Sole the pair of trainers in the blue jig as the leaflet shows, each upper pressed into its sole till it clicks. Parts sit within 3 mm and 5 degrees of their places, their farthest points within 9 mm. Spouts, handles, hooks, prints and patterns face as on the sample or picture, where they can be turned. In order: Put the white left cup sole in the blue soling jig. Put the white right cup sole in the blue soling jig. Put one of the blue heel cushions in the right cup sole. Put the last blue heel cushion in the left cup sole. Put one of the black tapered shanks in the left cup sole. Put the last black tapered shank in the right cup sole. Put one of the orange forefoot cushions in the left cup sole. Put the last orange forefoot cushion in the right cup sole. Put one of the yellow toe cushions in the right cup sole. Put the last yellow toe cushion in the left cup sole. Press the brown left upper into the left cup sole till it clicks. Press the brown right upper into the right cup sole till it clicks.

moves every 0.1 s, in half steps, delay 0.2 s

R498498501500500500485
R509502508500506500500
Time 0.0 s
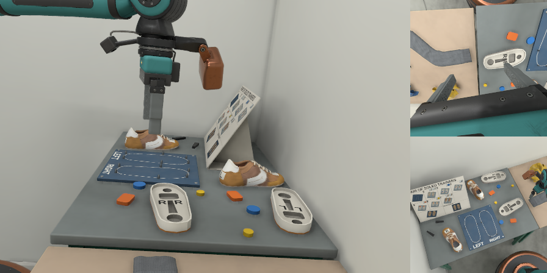C514 R479537408500600500475500597110

R525508515500516500500
R550520529499532498500
R577532542499548498500
R595542553500558500500
R605546558500564500500
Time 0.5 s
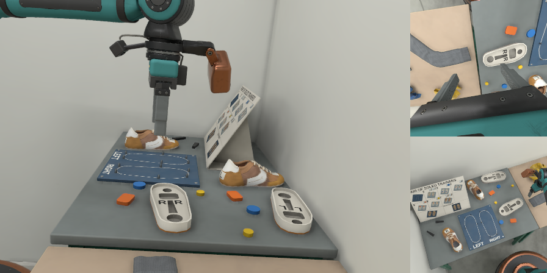C514 R487541413500600500492500600095

R610548561500566500500
R610546561499568498500
R610548561499568498500
R610546561499570498500
R611548563500568500500
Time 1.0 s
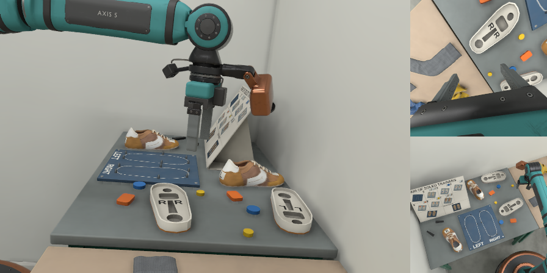C514 R507550423500600500533501594095

R613548562500568500500
R613548562502568499500
R612548560501568498500
R610548561499568498500
R610548561499568498500
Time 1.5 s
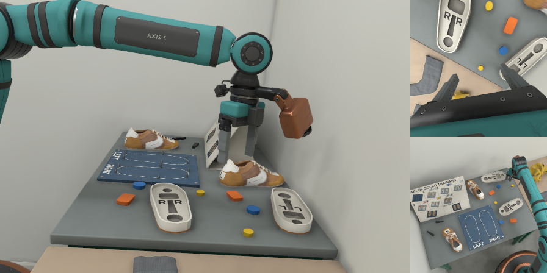C514 R532560436500600500575500566095

R613550562500568500500
R613554562500570500500
R610560561500568500500
R608568560499568498500
R595572553499560498500
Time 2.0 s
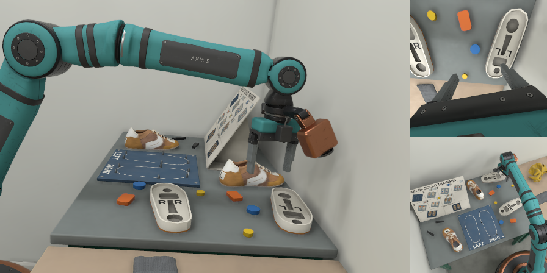C514 R554571448499600500597501525095

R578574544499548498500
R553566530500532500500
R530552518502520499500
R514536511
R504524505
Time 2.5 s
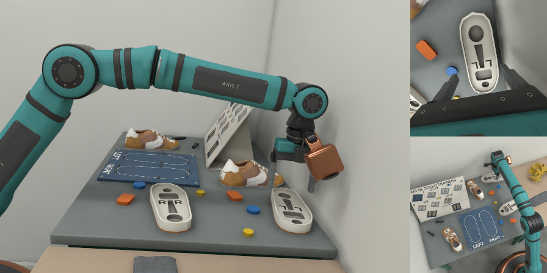C514 R567585455499600500600501498095

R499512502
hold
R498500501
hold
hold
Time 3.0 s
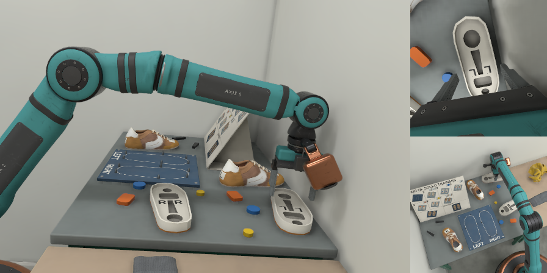C514 R567587455500600500600500497095

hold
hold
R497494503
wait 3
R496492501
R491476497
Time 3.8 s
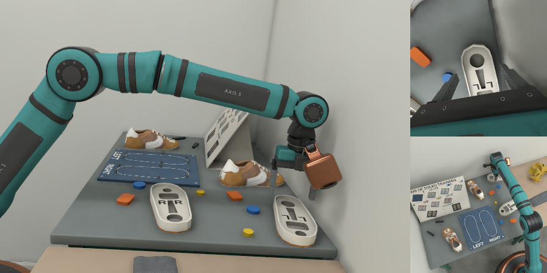C514 R567587455500600500600500497095

R482460489498500499507
R468460464498502499500
R459474439
R481496430500502500500
R510512436500502500500
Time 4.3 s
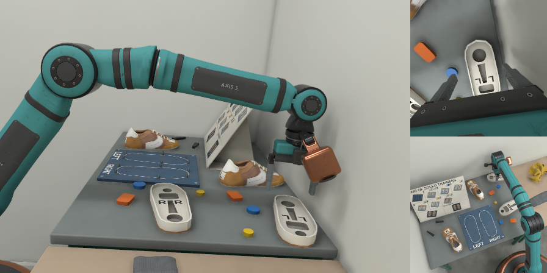C514 R563582451500600499600500496102

R525524457
R522528475
R509520489
R503514497
R500508500
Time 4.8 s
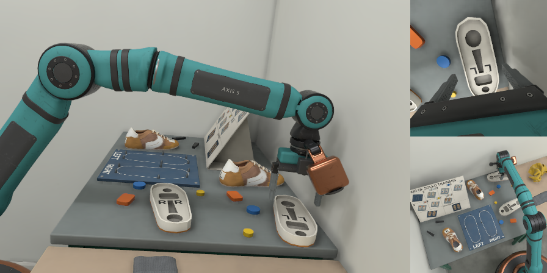C514 R566586442500600500600500495102

hold
R498500501
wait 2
R498512501
R498524499500502500493
R499532498
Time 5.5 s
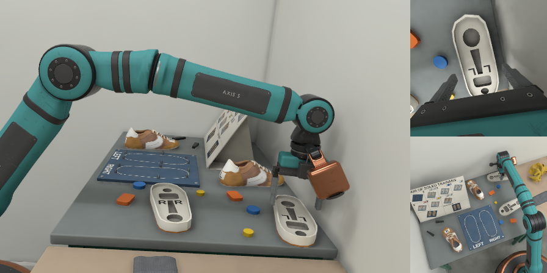C514 R566588442500600499600500495102

R499532498
R498526501
R496520501
hold
R498504501500500500482
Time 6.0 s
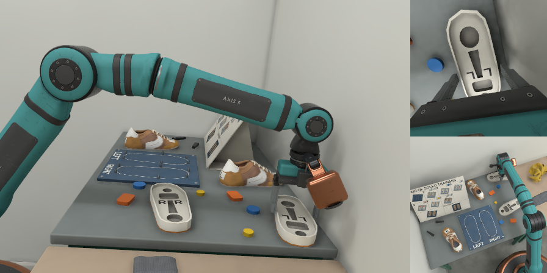C514 R566594441500600500600500494095

hold
R498496501
hold
R497492503
R491476505502498499500
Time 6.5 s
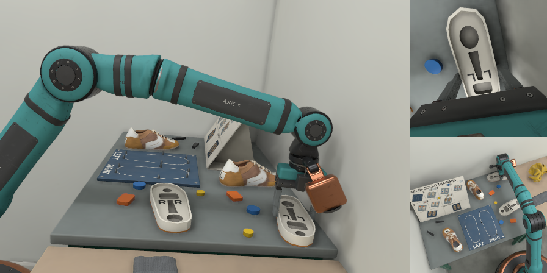C514 R566595441500600500600500494078

R480456510502492499500
R449444526500480500500
R415444542499468498500
R386454557499458498500
R370466562500452500500
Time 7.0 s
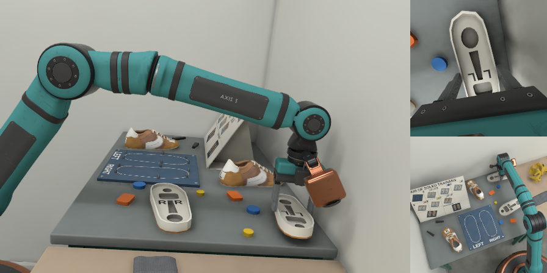C514 R562590443500600500600500500078

R365480565500448500500
R364488568500448500500
R362492569500448500500
R362492570500448500500
R367494573500448500500
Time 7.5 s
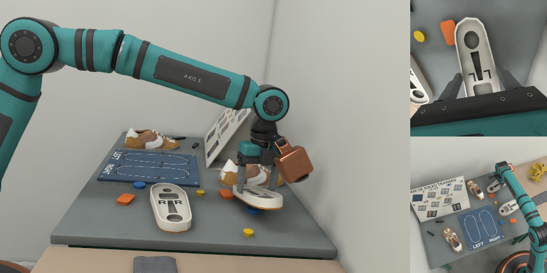C514 R535585457500600500593500536077

R371494578500448500500
R377492583500448500500
R383494589500448500500
R405496579501456502500
R440498551
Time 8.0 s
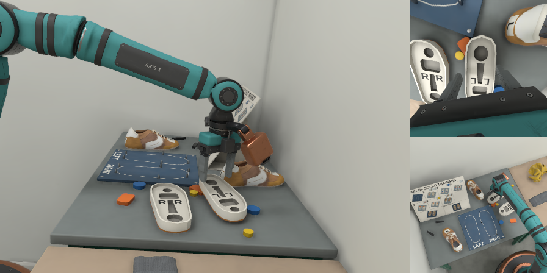C514 R512584471501600500577500564077

hold
hold
R496498501
R499498498500500500525
R505498490501506504500
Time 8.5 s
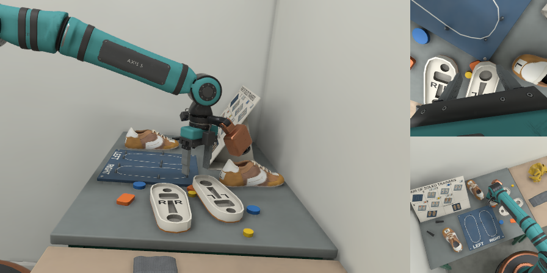C514 R503584479500600500566500575077

R515496479505514509500
R530496462506526513500
R544496445503536511500
R553498434500542508500
R558498428499546504500
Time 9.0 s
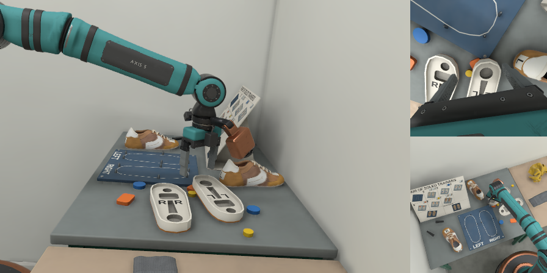C514 R506584475495600502572502569102

R553500432499542502500
R545504443499536502500
R534508459498526501500
R523512472498518501500
R512514484
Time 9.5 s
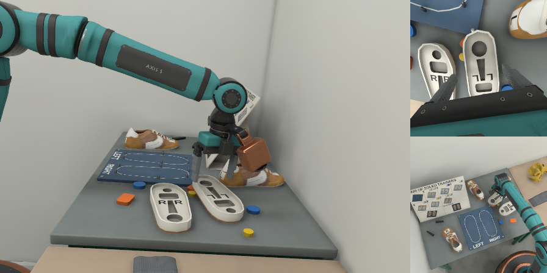C514 R516584463493600504588504547102

R504512493
hold
hold
hold
hold
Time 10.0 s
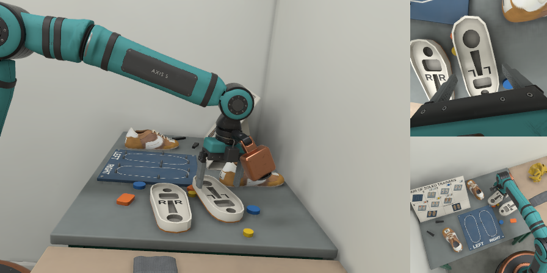C514 R519587460493600504591505541102

R498514501
R496528501500500500493
R496538501
R494538502
R496530501
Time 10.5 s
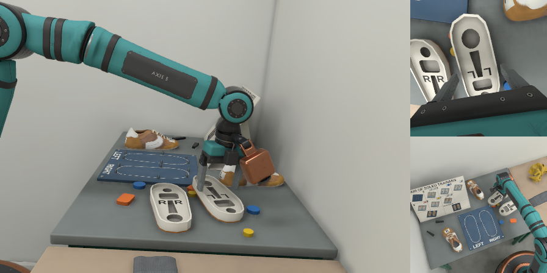C514 R518591460493600504591505541095

R496522501
R496514501
R498508501500500500482
R498500501
hold
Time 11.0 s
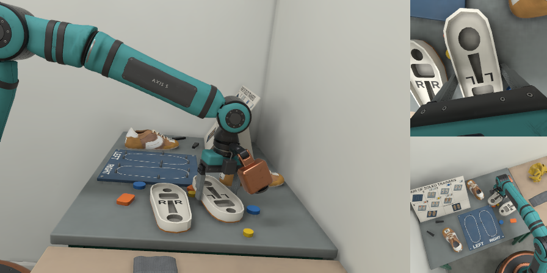C514 R518595460493600504591505541091

R498496501
R498494501
R498482501
R498466501
R497450503497500497500
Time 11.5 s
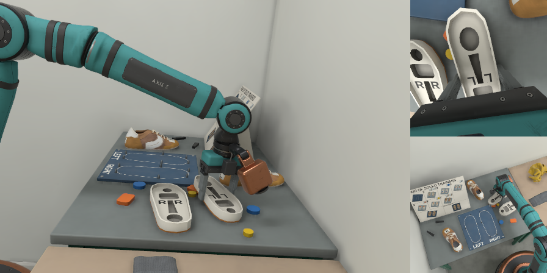C514 R518595460493600504591505541078

R493440506496500495500
R492442509496500495500
R493450511498500494500
R494468508
R495482506499502496500
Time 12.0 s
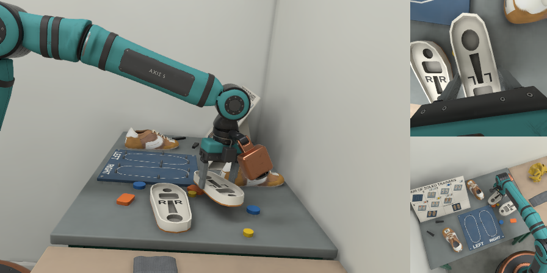C514 R517586461495600502591504541077

hold
hold
hold
hold
R499494498499500498490
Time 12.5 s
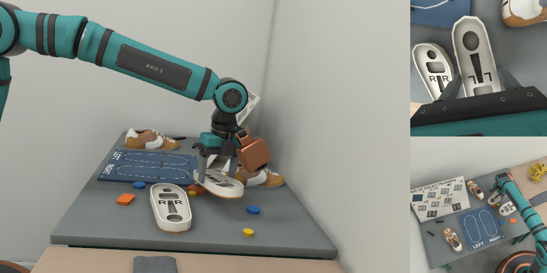C514 R517584462497600502591502541078

R499492498497500497500
R499488498496500495500
R500484500496500495500
R498484501
R498488501499500496497
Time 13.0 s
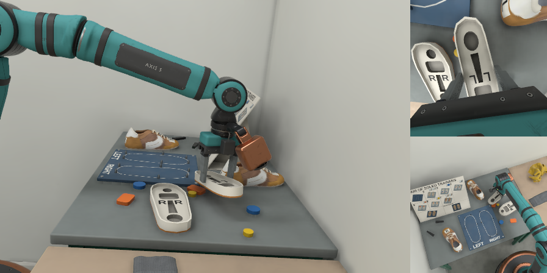C514 R517583462499600500591501541069

hold
hold
hold
R488494516505492503500
R475492535510482505500
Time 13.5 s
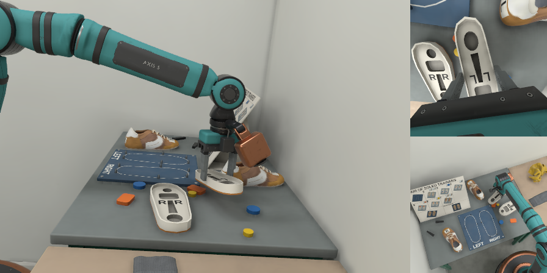C514 R517582462500600500591500541068

R456488561515468508500
R441486580516458510500
R430486594516450510500
R426486602514448511500
R421488605512446511500
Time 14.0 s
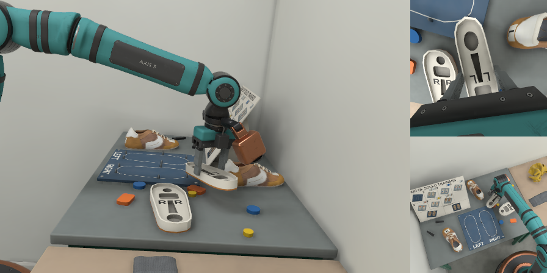C514 R508580475493599508579500561068

R419490606512446511500
R418492608509444508500
R418494608506444505500
R418498610503444503500
R416500611501446502500
